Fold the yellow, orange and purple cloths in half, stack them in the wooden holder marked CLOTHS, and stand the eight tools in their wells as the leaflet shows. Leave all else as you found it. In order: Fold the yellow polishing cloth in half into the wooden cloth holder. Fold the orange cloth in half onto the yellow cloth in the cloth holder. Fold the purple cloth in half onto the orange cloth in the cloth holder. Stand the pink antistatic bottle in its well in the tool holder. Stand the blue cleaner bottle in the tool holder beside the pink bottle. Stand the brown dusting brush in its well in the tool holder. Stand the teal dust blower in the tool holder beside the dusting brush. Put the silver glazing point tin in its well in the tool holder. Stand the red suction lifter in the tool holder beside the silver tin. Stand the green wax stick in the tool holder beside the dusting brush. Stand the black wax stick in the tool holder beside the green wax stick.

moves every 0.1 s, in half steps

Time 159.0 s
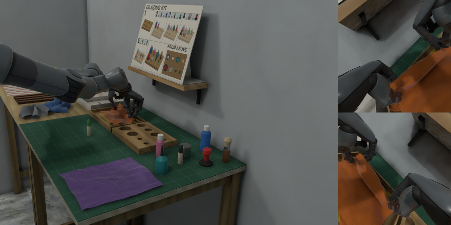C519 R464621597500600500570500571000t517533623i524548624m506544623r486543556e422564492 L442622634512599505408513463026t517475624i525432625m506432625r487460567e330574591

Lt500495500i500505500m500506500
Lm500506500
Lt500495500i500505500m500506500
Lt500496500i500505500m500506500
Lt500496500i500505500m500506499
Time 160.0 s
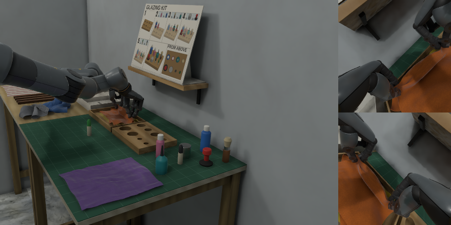C519 R464620597500600500570500571000t517533623i524548624m506544623r486543556e422564492 L442622634512599505408513463002t517465625i524446626m506447626r487460567e330574591

Lt500494499m500504499
Lt502480493i499511496m500510495r500500499
Lt504465485i499518493m500516490r500500497
Lt506455476i498523489m500521486
Lr500500497
Lm500522486r500500497
Lr500500497
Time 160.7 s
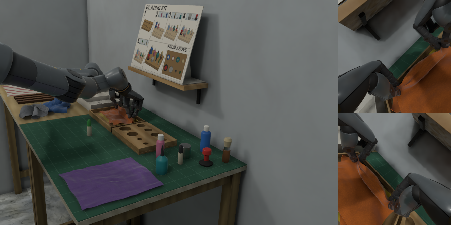C519 R464620597500600500570500571000t517533623i524548624m506544623r486543556e422564492 L442622634512599505408513463000t516464625i524449625m506448626r487460563e330574591

Lr500500497
Li498523489r500500497
hold
Lr500499498
Lr500499498
hold
Lr500499499
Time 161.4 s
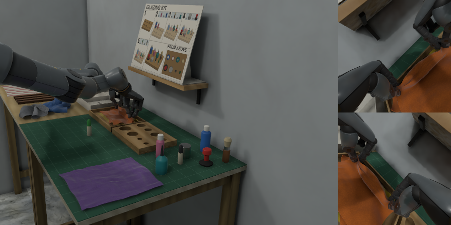C519 R464620597500600500570500571000t517533623i524548624m506544623r486543556e422564492 L442622634512599505408513463000t516465625i524449625m506448626r487458557e330574591

hold
Lr500498499
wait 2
R498496498 L498496498
R496492496 L494492495
R493488493 L489488495500500502500
R487482492 L485482492500500504500
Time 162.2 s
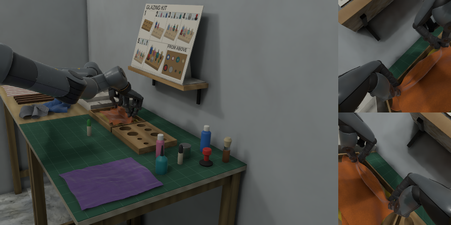C519 R463619596500600500570500571000t517533623i524548624m506544623r486543556e423564490 L441621634512599505408513463000t516465625i524449625m506448626r486457556e328573591

R483474490 L481476488497500506500
R481470488 L479474486497500508500
R481470486 L477472485497500506500
R481470488 L477472485497500506500
R481470488e518496484 L475472485497500506500
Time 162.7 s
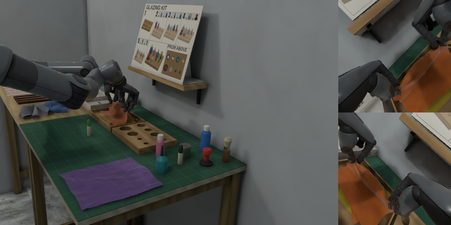C519 R458612593500600501570499571000t517533623i524548624m506544623r486543556e427566485 L435614630507600503408507463000t516465625i524449625m506448626r486457556e323571594

R479470488 L477470485497500506500
R479470486 L477470485497500506500
R477470485 L477472485497500506500
R477470487 L477472485497500506500
R479468488 L477470485
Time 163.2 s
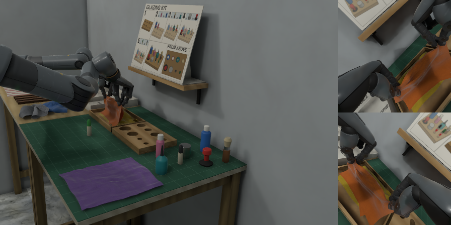C519 R452603589500600501570499571000t517533623i524548624m506544623r486543556e431566481 L428606626502600501407502462000t516465625i524449625m506448626r486457556e317567595

R479468488 L479468488
R479468488 L479468488500502502500
R481468488 L481470488
R485468488 L483468490
R487470491 L487470491
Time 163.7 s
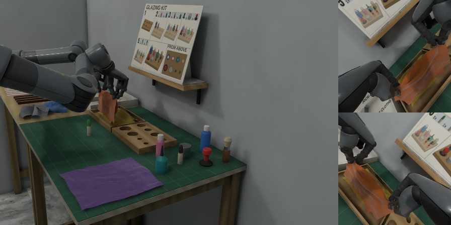C519 R447595586500600501570499572000t517533623i524548624m506544623r486543556e433566479 L423598622500600501407501463000t516465625i524449625m506448626r486457556e312564597

R489474493 L489474493
R492482495 L492482495
R496490498 L496490498
R498496500
L500498500
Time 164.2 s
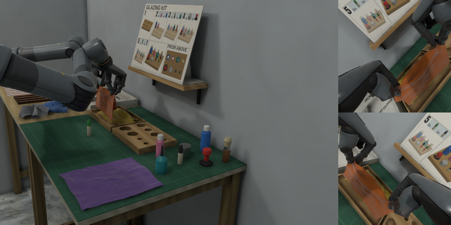C519 R445591585500600500570500571000t517533623i524548624m506544623r486543556e433565479 L421594621500600500407500463000t516465625i524449625m506448626r486457556e310562597

hold
hold
hold
hold
hold
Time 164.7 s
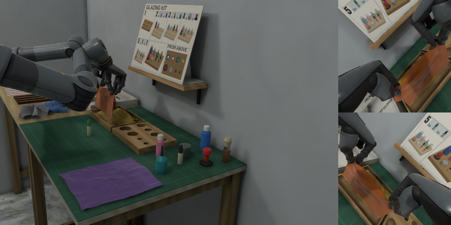C519 R445590585500600500570500571000t517533623i524548624m506544623r486543556e433565479 L421594621500600500407500463000t516465625i524449625m506448626r486457556e310562597

hold
hold
hold
hold
R498500498 L498500500
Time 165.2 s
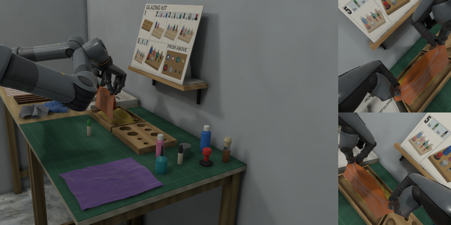C519 R445591585500600500570500572000t517533623i524548624m506544623r486543556e433565479 L421594621500600500407500463000t516465625i524449625m506448626r486457556e310562597

R496502500 L496502500
R492504499 L492502499
R488506499 L488504501
R484508500 L484506500
R480510500 L480506498
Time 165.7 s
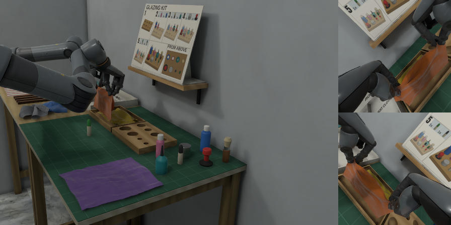C519 R443592585500600500570500571000t517533623i524548624m506544623r486543556e433567479 L419595621500600500407501463000t516465625i524449625m506448626r486457556e308562597

R474508497 L474506497
R470506495e500502498 L470504497
R468504494e506494497 L468504494
R469502492e511488495 L469504492e466486498
R469504491e506494497 L469504492
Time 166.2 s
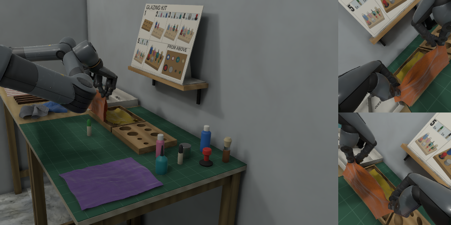C519 R435594583500600500570499571000t517533623i524548624m506544623r486543556e433566478 L411596620500600500407501463000t516465625i524449625m506448626r486457556e299560596

R469504491 L469504491
R469506489 L469506489498498502500
R469510487 L469508487
R472510485 L472510485500500500500
R473510485 L472512485
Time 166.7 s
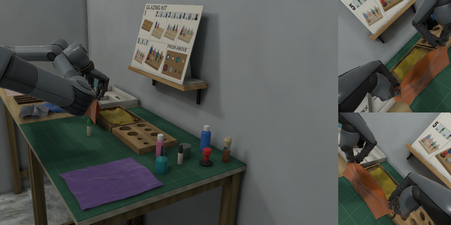C519 R426596580500600500570499572000t517533623i524548624m506544623r486543556e433569476 L402598616500600500407500463000t516465625i524449625m506448626r486457556e290558594

R473516485 L473516485
R475520485 L475520485
R487524491 L487524491
R496530496 L496530498
R506532503 L506532503
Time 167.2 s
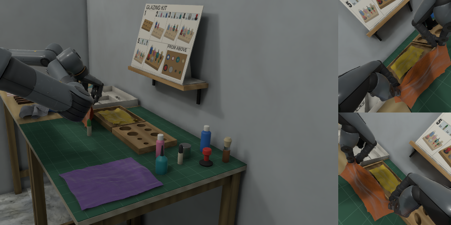C519 R422602577500600500570500571000t517533623i524548624m506544623r486543556e431573474 L398604614500600500407500463000t516465625i524449625m506448626r486457556e285559591

R509530507 L509530507
R513528509 L513528509
R517528510 L517528510
R519526510 L519526510
R519524512e502496504 L519524510
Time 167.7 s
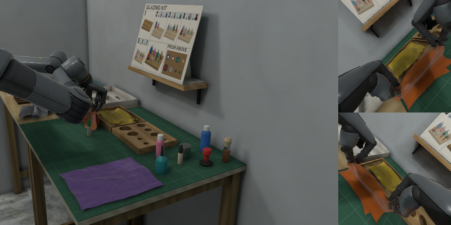C519 R426610580500600500570500571000t517533623i524548624m506544623r486543556e430574474 L402612616500600500407500463000t516465625i524449625m506448626r486457556e290564591

R519522512 L519524512
R521522512 L519524514
R519522512 L521522512
R519520512 L519520512
R519518512 L517516510
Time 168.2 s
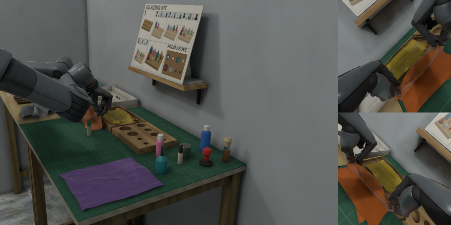C519 R431616583500600500570500571000t517533623i524548624m506544623r486543556e430574476 L407618620500600500407500463000t516465625i524449625m506448626r486457556e296568591

R515514510 L515514510
R511510507 L513512508
R509508505 L509508505
R506506505 L506504505
R504504502 L504502502
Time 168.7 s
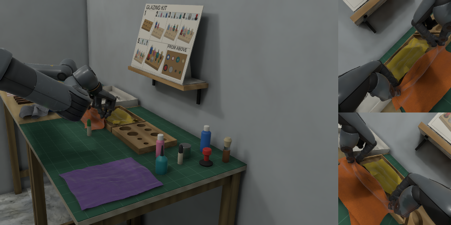C519 R434619586500600500570500572000t517533623i524548624m506544623r486543556e429573477 L410621622500600500407500463000t516465625i524449625m506448626r486457556e300570592

hold
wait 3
Lt506460480i498519491m500519488r500501501
Lt503478491i500505497m500505494r500502504
Lt501501497i501489500m500489498r500501507
Lt500510499i501485500m500484499r500502509
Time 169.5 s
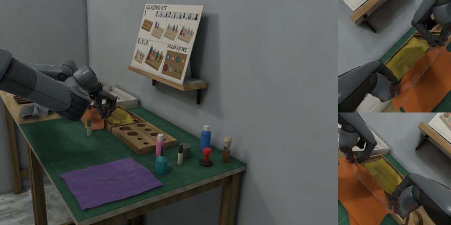C519 R434619586500600500570500571000t517533623i524548624m506544623r486543556e429573477 L410621622500600500407500463003t517463623i524444625m506443624r487458561e300570592

Lt500514500i502482500m500485500
Li501489499m500491500
Lt500504500i500497499m500498500
hold
Lt500499500
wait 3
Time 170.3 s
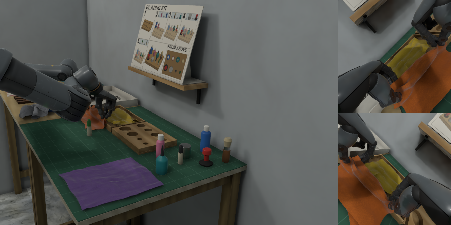C519 R434619586500600500570500571000t517533623i524548624m506544623r486543556e429573477 L410621622500600500407500463026t517475624i525432624m506432624r487460566e300570592

hold
hold
R502502502500504500500 L500500500503500494500
R504506502500508500500 L500500500505500489500
R504508502500508500500 L498500500505500489500
R504508502500508500500 L498498500503500488500
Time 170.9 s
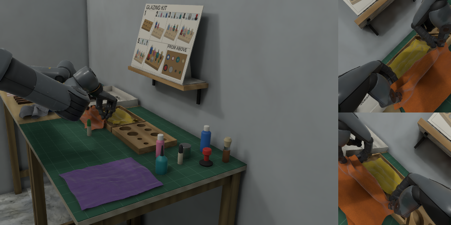C519 R435620586500600500573500568000t517533623i524548624m506544623r486543556e428574478 L410621622507600503408508463026t517475624i525432624m506432624r487460566e297572590

R502506502
R502502500500502500500
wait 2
Lt500497500i500501500m500503500
Lt500495500i500504500m500505500
hold
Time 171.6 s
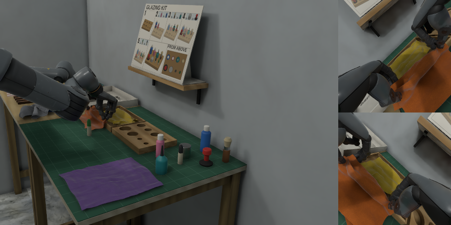C519 R435621586500600500575500567000t517533623i524548624m506544623r486543556e427574479 L410621622509600503408510463022t517473624i525433624m506434625r487460566e296572589

Lt500496500i500504500m500505500
Lt500496500i500504500m500505500
Lt500496500i500504500m500505500
Lt500496500i500504500m500505500
Lt500496500i500504500m500505500
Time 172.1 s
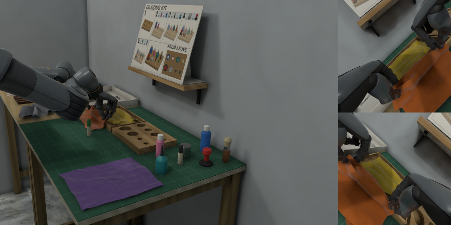C519 R435621586500600500575500567000t517533623i524548624m506544623r486543556e427574479 L410621622509600503408510463010t517466624i525439624m506441625r487460566e296572589

Lt500496500i500504500m500505500
Lt500496500i500504500m500505500
Lt500495500i500504500m500505500
Lt500495500i500504500m500506500
Lt500494499i500505500m500506499
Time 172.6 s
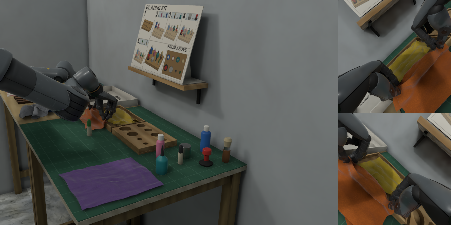C519 R435621586500600500575500567000t517533623i524548624m506544623r486543556e427574479 L410621622509600503408510463001t517463624i524444625m506447626r487460566e296572589

Lt500492499i499505500m500506499
Lt500497499i499506500m500503499
Li499507499
Lt502480493i499510496m500511494r500500499
Lt504465485i499516493m500518490r500500497
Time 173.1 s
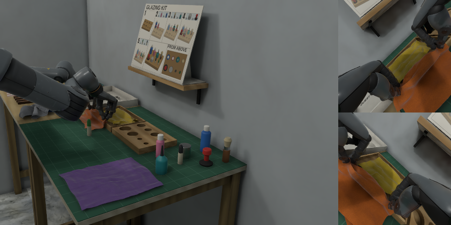C519 R435621586500600500575500567000t517533623i524548624m506544623r486543556e427574479 L410621622509600503408510463000t517464625i524448625m506449626r487460566e296572589

Lt507455476i498521489m500523485
Lt506457476m500521486r500500497
Lr500500497
Lm500518488
Lr500500497
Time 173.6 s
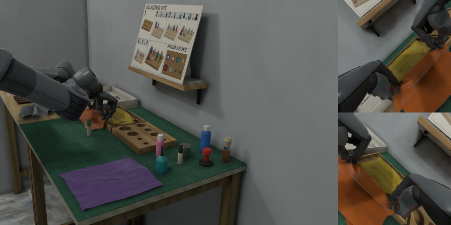C519 R435621586500600500575500567000t517533623i524548624m506544623r486543556e427574479 L410621622509600503408510463000t517461624i524446626m506453624r487460561e296572589

Lr500500497
hold
Lr500499498
Lr500499498
hold
Lr500499499
hold
Lr500499499
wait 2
Rt504536483i499482491m500489492r500500501
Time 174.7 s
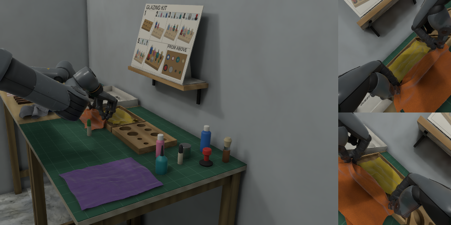C519 R435621586500600500575500567000t517533623i524548624m506544623r486543556e427574479 L410621622509600503408510463000t517461624i524446626m506453624r486458556e296572589

Rt502520493i500497498m500502498r500499505
Rt500500499i501513501m500518501r500497507
Rt499492500i502518501m500519501r500499505
Rt499488501i502519500m500521501r500500506
Ri501511499m500512501r500500505
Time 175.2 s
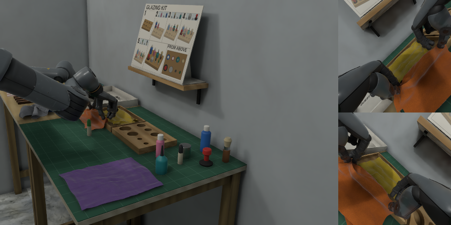C519 R435621586500600500575500567019t517529623i525565625m506564624r487541563e427574479 L410621622509600503408510463000t517461624i524446626m506453624r486458556e296572589

Rt500496501i500504499m500505501
hold
Rt500501500i500499500m500499500
Rm500499500
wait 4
L500496500
L500490500500500502500
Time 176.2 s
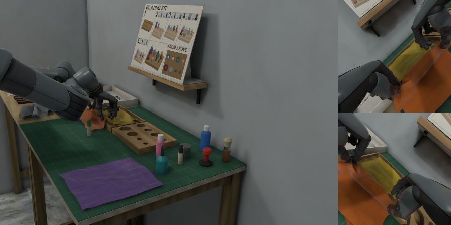C519 R435621586500600500575500567026t517526623i525568624m506568624r487540567e427574479 L410621622509600503408510463000t517461624i524446626m506454624r486458556e296572590

L502486500500500504500
L502482500499500506500
L502484500
L500486500498502504500
hold
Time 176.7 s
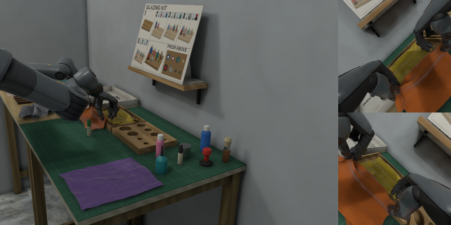C519 R435621586500600500575500567026t517526623i525568624m506568624r487540567e427574479 L410617622505600502407506463000t517461624i524446626m506454624r486458556e297570591

L500496500
hold
hold
R500500500495500506500
R500502502489500511500
R502502504484500516500
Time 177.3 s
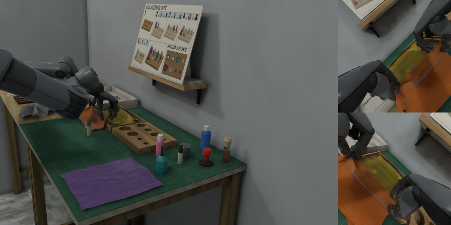C519 R435621586496600496574505567026t517526623i525568624m506568624r487540567e426573481 L410616622505600502407505463000t517461624i524446626m506454624r486458556e298569592

R502502504482500520500
R502502504481500522500
R502504504481500522500
R502502502486500519500
R500500502489500513500
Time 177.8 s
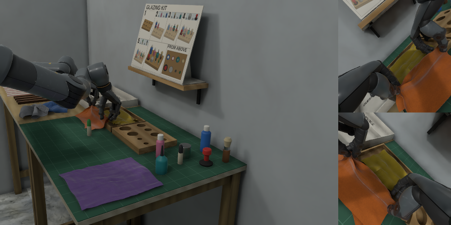C519 R435622587477595480571530564026t517526623i525568624m506568624r487540567e422567489 L410617622505600502407505463000t517461624i524446626m506454624r486458556e298569592

R500500500493500507500
hold
hold
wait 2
Rt500502500i500499500m500497500
Rt500504500i500497500m500495500
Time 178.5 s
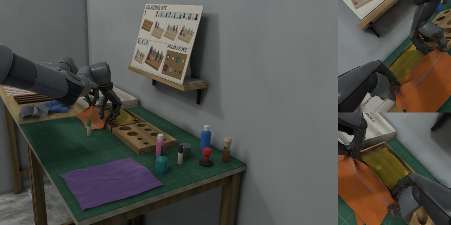C519 R435622587474594477570534563025t517526623i525568624m506568625r487540567e421565491 L410617622505600502407505463000t517461624i524446626m506454624r486458556e298569592

Rt500504500i500497500m500495500
Rt500504500i500497500m500495500
Rt500504500i500497500m500495500
Ri500497500m500495500
Rt500504500i500496500m500495500
